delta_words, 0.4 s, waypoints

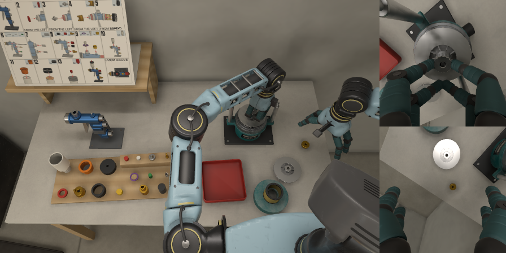R 378 817 415, 0 100 0, -60 0 80, 112, tips 19 -72 128, 19 72 127, -19 72 128, -19 -72 128. L 205 889 547, 0 100 0, 60 0 80, 21, tips 18 18 130, 19 -18 130, -19 -5 127, -19 5 127. Base. Camera 1032, -4 87 49, 100 4 0

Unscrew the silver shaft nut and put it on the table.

R right 0 close 1t500500500i500500500m500500500r500500500 L right 1 away 21 ccw 67 close 15t500482492i500528487m500517490r500483490
